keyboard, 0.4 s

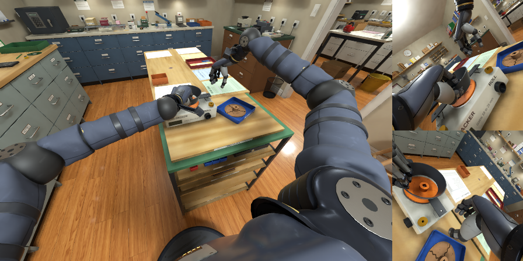R 108 308 623, 0 100 0, -69 0 72, 44, tips 15 18 124, 21 76 126, 4 77 126, -13 77 122, -27 78 109. L -35 347 519, 11 82 56, -23 57 -79, 0, tips 17 -41 123, 21 -53 125, 5 -48 122, -13 -49 121, -26 -51 109. Base. Head -28 46. Camera 1287, 0 72 69, 100 0 0

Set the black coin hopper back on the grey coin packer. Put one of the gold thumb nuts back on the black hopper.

L> a1 f8
